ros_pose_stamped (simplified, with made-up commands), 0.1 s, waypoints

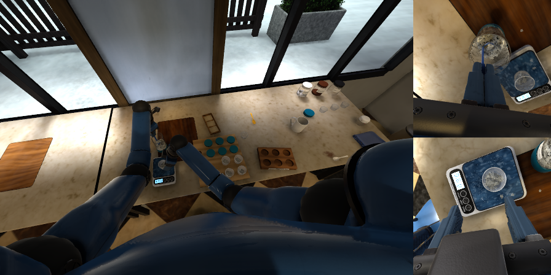R 461 139 159, 7 41 -91, 98 -17 0, 66. L 642 211 190, 5 8 -100, -74 -67 -9, 6. Base. Head -10 57. Camera 99 -13 922, 53 -10 -84, -18 -98 0
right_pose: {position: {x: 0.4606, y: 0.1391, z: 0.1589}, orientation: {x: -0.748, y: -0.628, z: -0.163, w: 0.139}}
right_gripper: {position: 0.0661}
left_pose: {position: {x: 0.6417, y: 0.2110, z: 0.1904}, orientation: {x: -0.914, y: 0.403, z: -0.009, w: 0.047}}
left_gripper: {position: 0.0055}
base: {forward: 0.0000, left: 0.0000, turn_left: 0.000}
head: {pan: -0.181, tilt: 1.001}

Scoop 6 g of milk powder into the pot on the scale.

right_pose: {position: {x: 0.4607, y: 0.1393, z: 0.1594}, orientation: {x: -0.748, y: -0.628, z: -0.164, w: 0.139}}
left_pose: {position: {x: 0.6394, y: 0.2155, z: 0.1960}, orientation: {x: -0.914, y: 0.402, z: -0.050, w: 0.033}}
left_gripper: {position: 0.0000}
base: {forward: 0.0002, left: -0.0004, turn_left: 0.000}
head: {pan: -0.181, tilt: 0.986}
